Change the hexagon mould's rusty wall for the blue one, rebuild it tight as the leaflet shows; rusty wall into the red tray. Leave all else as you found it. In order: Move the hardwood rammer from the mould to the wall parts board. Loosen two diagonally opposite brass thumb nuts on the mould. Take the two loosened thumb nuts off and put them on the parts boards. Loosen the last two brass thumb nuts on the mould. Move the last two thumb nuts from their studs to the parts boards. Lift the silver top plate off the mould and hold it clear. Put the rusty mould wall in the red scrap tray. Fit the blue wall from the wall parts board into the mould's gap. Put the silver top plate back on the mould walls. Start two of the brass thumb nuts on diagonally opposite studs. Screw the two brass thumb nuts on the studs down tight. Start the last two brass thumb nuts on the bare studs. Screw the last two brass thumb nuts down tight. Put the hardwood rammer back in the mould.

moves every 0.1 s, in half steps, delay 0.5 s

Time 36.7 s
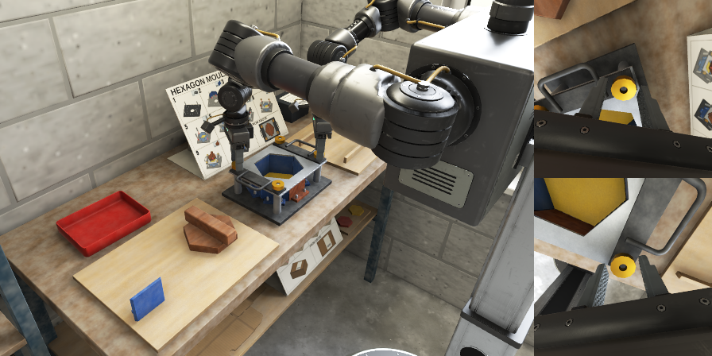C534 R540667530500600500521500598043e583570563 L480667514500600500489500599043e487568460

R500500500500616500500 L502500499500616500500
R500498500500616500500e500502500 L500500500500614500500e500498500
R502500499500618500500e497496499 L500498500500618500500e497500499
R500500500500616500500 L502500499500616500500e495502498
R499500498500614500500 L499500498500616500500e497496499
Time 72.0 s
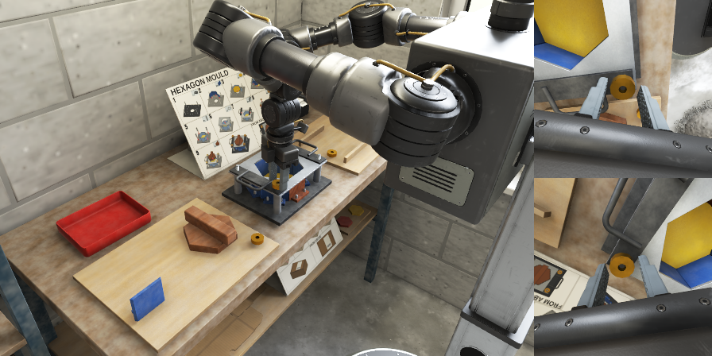C534 R511667553499600500488500401043e569576550 L509667491499600500533500406043e482557454

R501500502500530500500
L500500500500506500500
R499500498500500500460 L500500500500500500460
R499500498500500500460 L500500500500500500460
R500500500500500500460 L500500500500500500460
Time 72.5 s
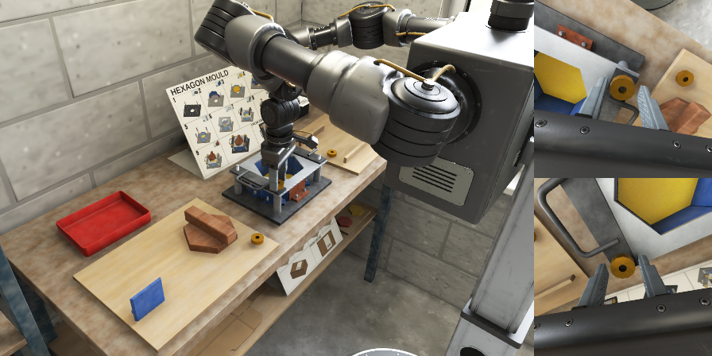C534 R512667553500600501412500452043e569579550 L509668491500600500443500418043e483555455

L499500498500500500466
R500500500500498500467
hold
hold
hold
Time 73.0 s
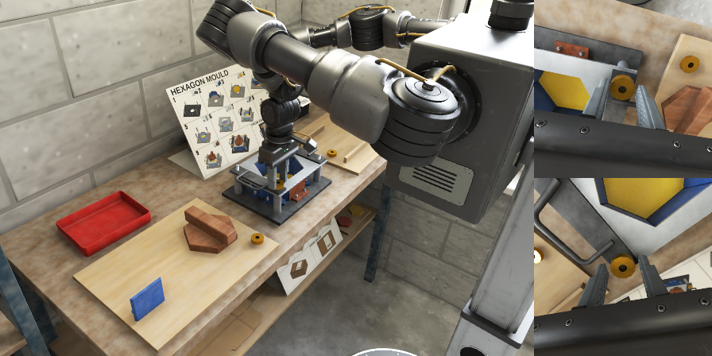C534 R512667553500600500409500458036e569579550 L509667491500600500437500422033e484554455

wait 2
R500500500500456500500 L499500498500456500500
R500500500500412500500 L499500498500412500500
R500500500500388500500e498476501 L499500498500386500500
R500500500500386500500 L499500498500384500500
R499500498500386500500 L499500498500384500500
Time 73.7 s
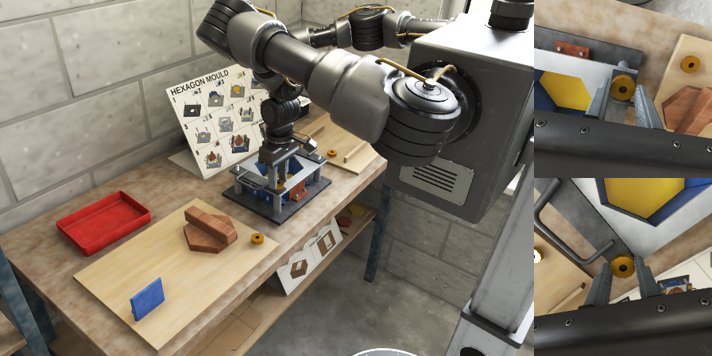C534 R512667553500600500410500457032e569579550 L509667491500600500437500422033e483554455

R499500498500384500500e494470496 L499500498500382500500
R499500498500384500500 L499500498500382500500
R499500498500382500500 L499500498500384500500
R499500498500384500500 L500500500500384500500
R499498498500382500500e498490494 L500500500500384500500e497516493
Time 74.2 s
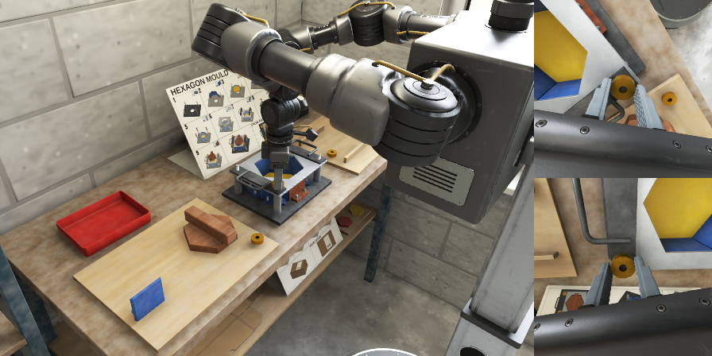C534 R512667553500600500473500404032e568574550 L509667491500600500518500402033e480560452

R499498498500382500500 L500500500500382500500
R501498497500384500500e500498500 L500500500500384500500
R500498496500384500500e500498500 L499500498500382500500
R500498496500384500500e500500500 L499500498500384500500
R500498496500384500500e500502500 L499498498500384500500
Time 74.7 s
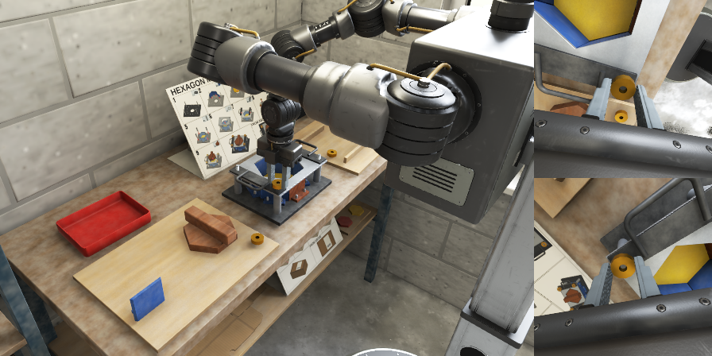C534 R512667554500600500565500424032e567568549 L509667491500600500592500461033e478566449

R500498496499384498500e497502497 L499500498500384500500
R501498497500384500500e499504498 L499500498500384500500e499506498
R501498497500384500500e500500500 L499498498500384500500
R503498497500384500500e498498501 L499500498500382500500e498502501
R503498497500384500500e500498500 L499500498500382500500e499496503
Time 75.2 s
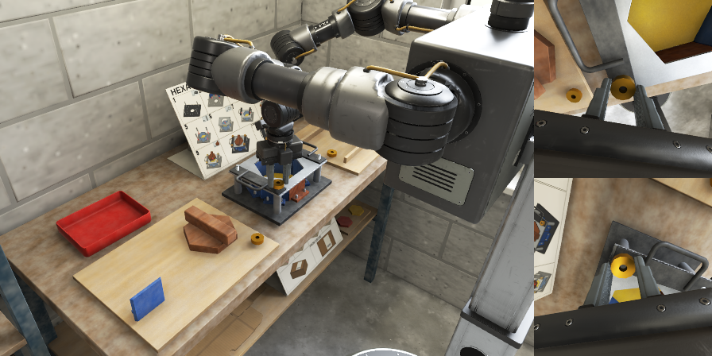C534 R512667554500600500599500513032e567567548 L509667491500600500583500555033e476571448

R503498497499386498500e497498499 L499498498500386500500
R503498497499384498500e499502498 L499500498500384500500e498502496
R503498497499384498500e499504498 L499498498500382500500e500496500
R504498498500384500500e501498502 L499498498500384500500
R502498499500384500500e500498500 L499500498500384500500e501502502
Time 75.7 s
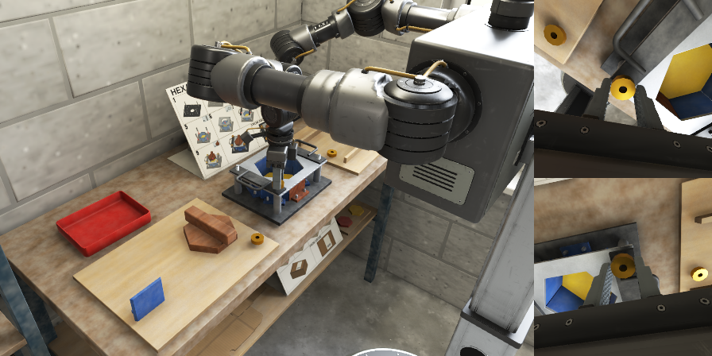C534 R511667553500600500544500590032e567567548 L509667491500600500500500600033e476573447

R502498499500384500500e500498500 L499498498500384500500e500498504
R502498499502384499500e502502499 L499498498498384501500
R502498499502384499500 L499498498498384501500
R502498499500384500500 L499498498500384500500e501500502
R502498499500392500511 L499498498500392500510
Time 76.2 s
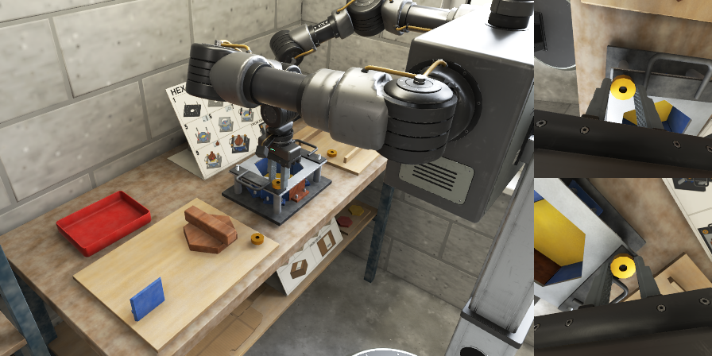C534 R511667553500600500449500586032e566567548 L509667491501600500416500555033e476573447

R502498499500426500500 L499500498500426500500e502492504
hold
hold
R500500500500508500500 L502498499500508500500
R500500500500544500500 L502500499500544500500
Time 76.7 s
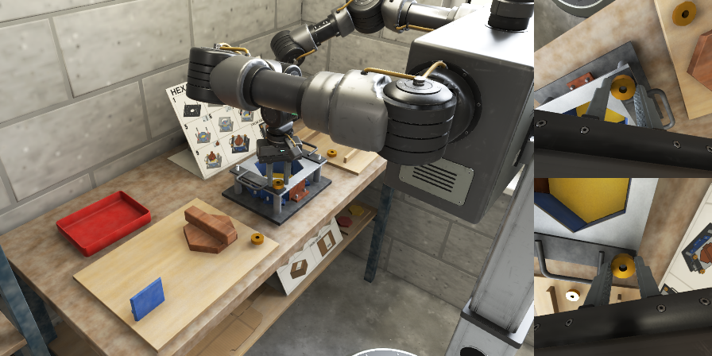C534 R512667553500600500400500507032e566564547 L509667491500600500407500462033e476573447

R500500500500584500500 L500500500500584500500
R500500500500610500500 L500500500500610500500
R501502502500616500500 L501500502500616500500e506478510
R500502500500618500500 L502500499500618500500
R500500500500616500500 L500500500500616500500e509470511
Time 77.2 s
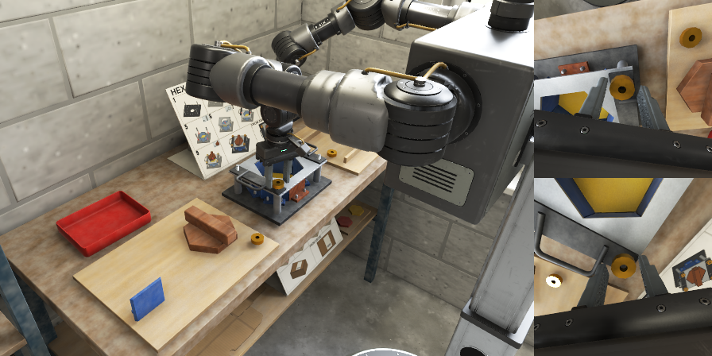C534 R512667553500600500400500503043e566564547 L509667491500600500409500458043e476572447

R502500499500616500500 L500500500500616500500
R500500500500614500500 L500500500500614500500
R500502500500614500500 L502500499500614500500
R500500500500614500500e500518500 L500500500500614500500e511474506
R502500499500614500500e498506501 L500500500500616500500
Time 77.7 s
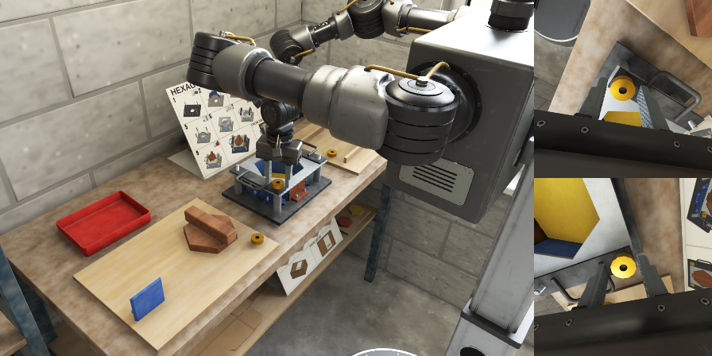C534 R512667553500600500445500584043e567571549 L509667491500600500414500551043e477567449

R500498500500616500500 L500498500500618500500
R502500499500618500500e498500501 L502500499500618500500
R502504499499616498500e499498498 L500500500500616500500
R498500501500616500500 L500500500500616500500e503494501
R499500498500616500500e499502503 L499500498500614500500
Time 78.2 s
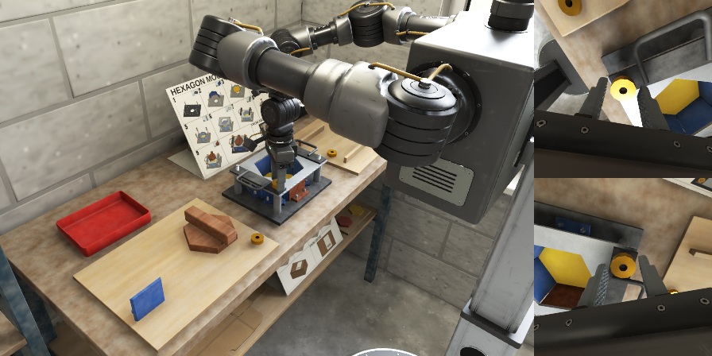C534 R512667553500600500539500592043e568576550 L509667491500600500494500600043e480561452

R500498500500616500500e501498502 L499500498499614498500e496502495
R499500498500616500500e500500500 L500500500500616500500
R502500499500616500500e500502500 L500500500500618500500e502498499
R502500499500616500500e500500500 L500500500500618500500e498504496
R501500502500616500500e500498500 L500500500500616500500
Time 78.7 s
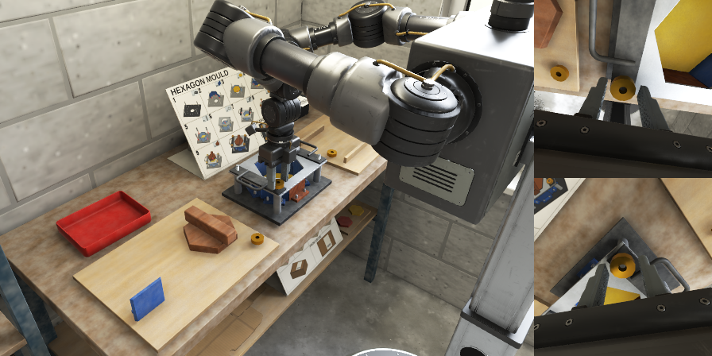C534 R512668553500600499598500518043e569576550 L509667491500600500580501560043e482558453

R500500500500618500500e500502500 L500502500500616500500e497504497
R500500500500616500500e500502500 L500500500500616500500
R502500499500618500500e500500500 L500500500499616498500e493508494
R500500500500616500500e499498498 L502500499500618500500
R500500500498618501500e499500498 L502500499500618500500e498506494
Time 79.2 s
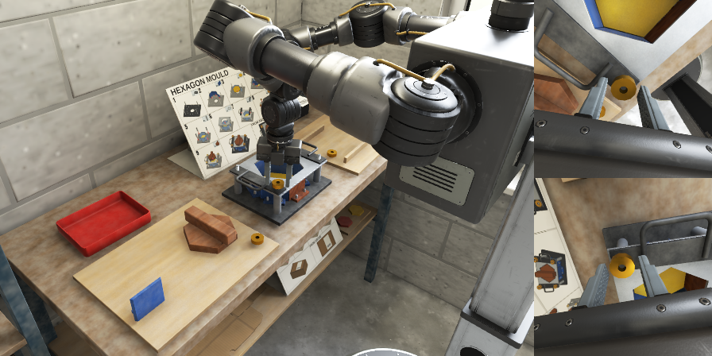C534 R512668553499600500570500428043e569576550 L509668491500600500594500466043e482557453

R499500498498616501500e500502500 L500500500500616500500e499502498
R500500500500616500500 L500500500500614500500
R500502500500614500500e502512499 L500500500500614500500
R500502500500608500500 L500500500500608500500
R503498501500572500500 L500500500500574500500
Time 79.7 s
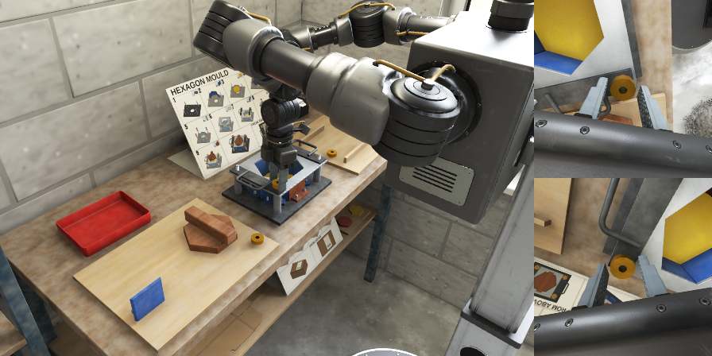C534 R512668553500600500478500402043e568576550 L509668491500600500523500403043e482557453

R502500499500532500500
hold
R499500498500500500460 L500500500500500500460
R499498498500500500460 L500500500500500500460
R500498500500500500460 L500500500500500500460
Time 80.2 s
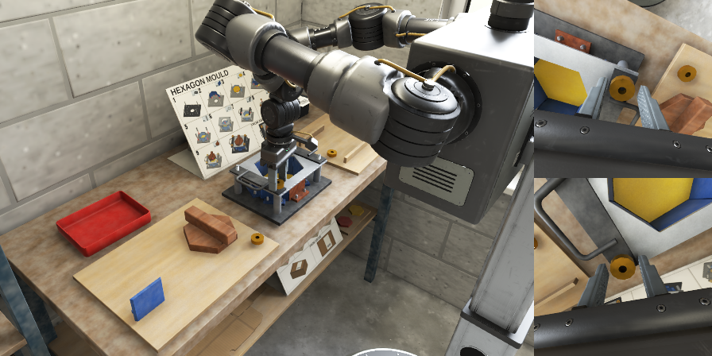C534 R512668553500600500411500455043e569579550 L509668491500600501440500420043e483555455

L500498500500500500466
R500500500500500500467
hold
hold
hold
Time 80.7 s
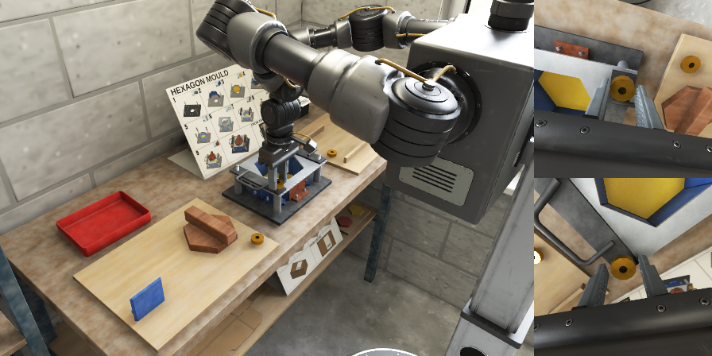C534 R512668553500600500409500458033e569579550 L509668491500600500438500422031e484555455

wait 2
R500500500500456500500 L499498498500456500500
R500500500500412500500 L499498498500412500500
R500500500500384500500 L499498498500384500500
R500500500501384502500e497472503 L499498498500384500500
R500500500501384502500 L499498498500384500500
R499500498500384500500 L499498498500384500500
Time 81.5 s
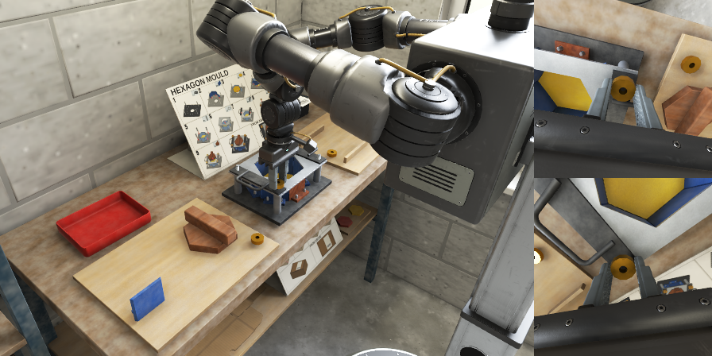C534 R512668553500600500413500451032e569579550 L509668491500600501444500417031e483555454

R499500498500384500500 L499498498500384500500
R499500498500384500500 L499498498500384500500e493518492
R499500498500382500500 L499498498500382500500
R499500498500384500500 L500498500500384500500
R498500496500384500500e494492496 L500498500500384500500
